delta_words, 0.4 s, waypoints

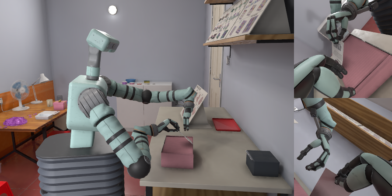R 151 413 1175, 84 50 20, 49 -87 12, 0, tips 13 34 103, 18 41 105, 4 41 105. L 217 440 1277, 0 100 0, 18 0 98, 32, tips 12 -17 105, 18 -61 106, 3 -62 105. Base. Camera 573, 0 20 98, 100 2 0

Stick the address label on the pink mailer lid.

R left 21 down 33 away 4 tipaway 0t503525487i497480489m500488493 L left 6 down 3 near 40 tipaway 0 open 1t500500500i500501500m500500500 B500500500
